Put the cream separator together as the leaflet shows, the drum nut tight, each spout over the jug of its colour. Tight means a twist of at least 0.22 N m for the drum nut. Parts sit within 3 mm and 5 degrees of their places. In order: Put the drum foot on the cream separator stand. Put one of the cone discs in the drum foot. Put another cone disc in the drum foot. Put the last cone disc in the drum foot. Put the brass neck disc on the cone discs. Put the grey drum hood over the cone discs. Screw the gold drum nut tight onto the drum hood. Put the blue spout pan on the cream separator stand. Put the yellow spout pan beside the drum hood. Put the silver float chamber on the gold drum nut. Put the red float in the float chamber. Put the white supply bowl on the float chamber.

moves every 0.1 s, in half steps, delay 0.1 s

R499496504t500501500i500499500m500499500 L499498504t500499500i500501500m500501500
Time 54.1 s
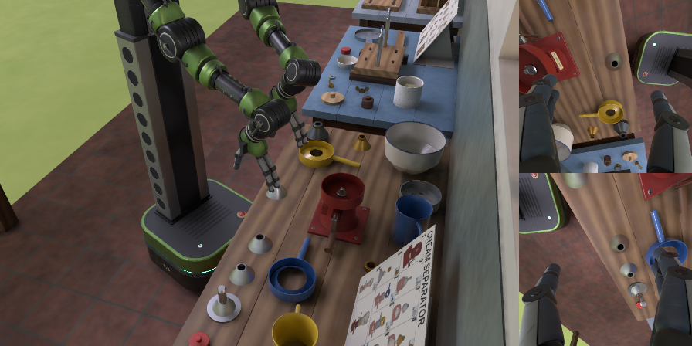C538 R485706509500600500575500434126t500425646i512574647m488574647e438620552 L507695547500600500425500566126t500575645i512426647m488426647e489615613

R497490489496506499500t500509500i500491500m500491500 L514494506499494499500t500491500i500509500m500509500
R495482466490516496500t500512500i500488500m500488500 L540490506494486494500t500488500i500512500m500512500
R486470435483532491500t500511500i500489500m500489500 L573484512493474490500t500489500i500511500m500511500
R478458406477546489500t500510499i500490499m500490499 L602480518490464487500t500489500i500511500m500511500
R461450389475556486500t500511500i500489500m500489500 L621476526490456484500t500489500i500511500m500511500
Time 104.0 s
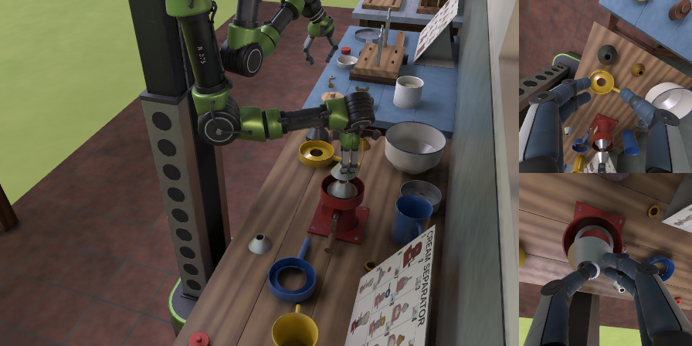C538 R552704512500600495503495400005t500482645i512504645m488505645e466647490 L543675636500600500600500502040t500529646i512472646m488472646e477641568

Rt500496500i500505500m500505500
Rt500490500i500515501m500515501
Rt500494500i500515501m500514501
Rt500498500m500512501
hold
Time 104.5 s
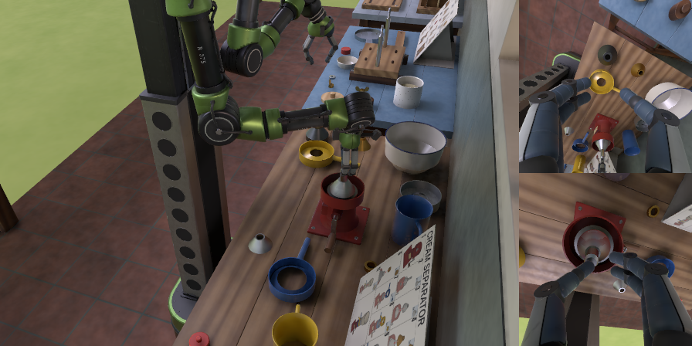C538 R552704512500600495503495400027t500474645i512519646m488519646e466647490 L543675636500600500600500502040t500529646i512472646m488472646e477641568

Ri500503500
hold
R497498499
hold
R497496499
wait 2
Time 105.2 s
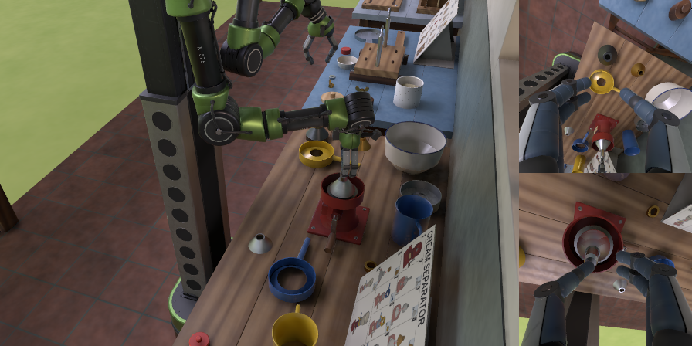C538 R552704512500600495503495400030t500476645i512523646m488523646e466647490 L543675636500600500600500502040t500529646i512472646m488472646e477641568

hold
R490490497500486500500
R478486494498472501500t500498500i500502500m500502500
R444498484496450500500
R410520474495432498500m500502500
R381542473495420498500
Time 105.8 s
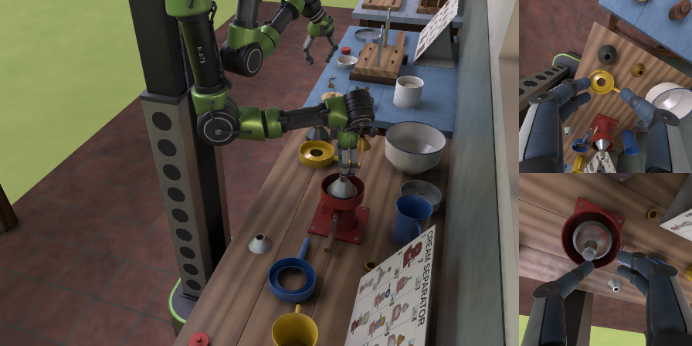C538 R547703510501600493521493402033t500474645i512524646m488524646e462647490 L543675636500600500600500502040t500529646i512472646m488472646e477641568

R370558477495414498500
R368570485496410500500
R375576490497406499500
R385578493497402499500
R394578494499400498500
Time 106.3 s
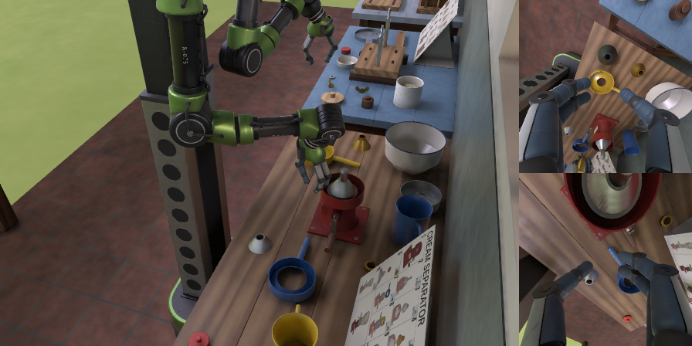C538 R523715506508599493572489432034t500474645i512525646m488525646e445646488 L542675636500600500600500502040t500529646i512472646m488472646e477641568

R400574489499400498500
R407570484499400498500
R411566473499398498500
R415564467500400500500
R427560463499404507500
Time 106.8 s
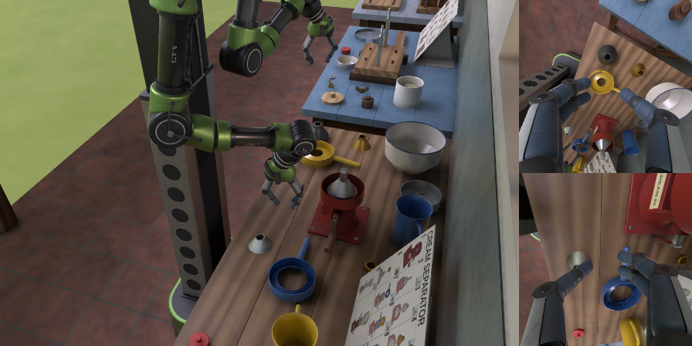C538 R504730503513599500599487494034t500474645i512525646m488525646e434643484 L543675636500600500600500502040t500529646i512472646m488472646e477641568

R441554466496412512500
R462542475494428517500
R479530485494448517500
R491518493493466514500
R497512497496480510500
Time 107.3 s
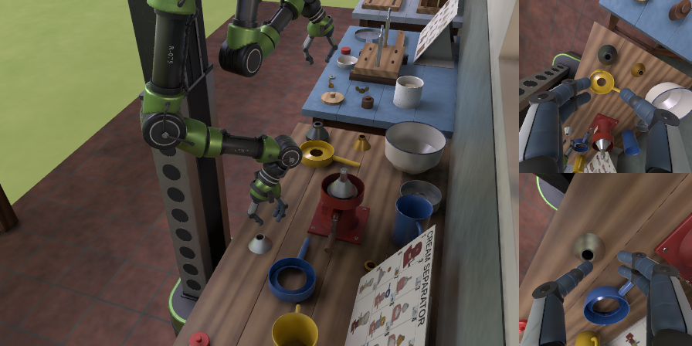C538 R494739498503600502590496544034t500474645i512525646m488525646e435644483 L542675636500600500600500502040t500529646i512472646m488472646e477641568

hold
R500502500499496503500
hold
hold
hold
